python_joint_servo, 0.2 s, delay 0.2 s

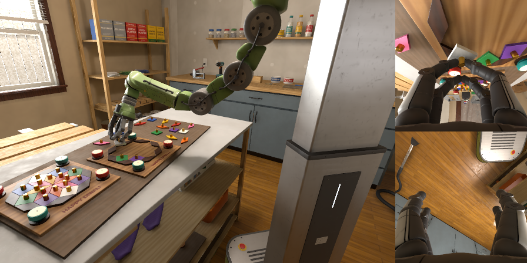R joints 44 -39 84 72 106 164 -28, 315 -424 147, 0 0 -100, 0 100 0, 126, tips 18 -74 147, 18 74 147, -18 74 147, -18 -74 147. L joints 61 22 17 68 111 118 115, 240 726 85, -34 37 -86, -74 -67 0, 8, tips 19 13 146, 18 -11 146, -18 -4 147, -18 7 146. Torso joints 764. Base. Camera -613 558 442, 91 -19 -37, -20 -98 2
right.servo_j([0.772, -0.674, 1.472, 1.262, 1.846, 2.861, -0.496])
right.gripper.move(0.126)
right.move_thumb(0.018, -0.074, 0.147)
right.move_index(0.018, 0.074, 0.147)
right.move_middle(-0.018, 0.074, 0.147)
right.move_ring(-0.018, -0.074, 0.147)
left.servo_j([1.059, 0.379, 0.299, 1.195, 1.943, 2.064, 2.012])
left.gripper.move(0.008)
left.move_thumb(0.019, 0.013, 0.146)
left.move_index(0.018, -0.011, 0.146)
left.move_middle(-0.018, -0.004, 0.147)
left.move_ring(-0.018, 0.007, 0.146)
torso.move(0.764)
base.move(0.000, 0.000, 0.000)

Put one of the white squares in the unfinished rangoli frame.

right.servo_j([0.773, -0.676, 1.472, 1.263, 1.847, 2.860, -0.497])
left.servo_j([1.030, 0.401, 0.252, 1.165, 2.002, 1.978, 2.079])
left.gripper.move(0.000)
left.move_thumb(0.019, 0.004, 0.142)
left.move_index(0.018, 0.002, 0.141)
left.move_middle(-0.018, 0.010, 0.139)
left.move_ring(-0.018, -0.006, 0.140)
